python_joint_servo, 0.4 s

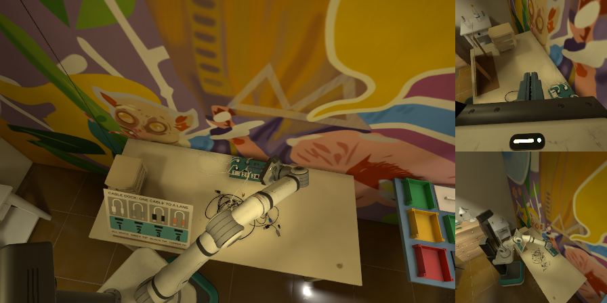R joints 15 43 66 52 99 61, 671 21 1141, -14 84 -53, 99 17 0, 1. Torso joints 511. Base. Camera 173 -166 2194, 41 26 -87, 62 -78 6
arm.servo_j([0.253, 0.758, 1.151, 0.903, 1.726, 1.060])
arm.gripper.move(0.001)
torso.move(0.511)
base.move(0.000, 0.000, 0.000)

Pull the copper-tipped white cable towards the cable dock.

arm.servo_j([0.251, 0.763, 1.019, 0.923, 1.802, 1.164])
arm.gripper.move(0.000)
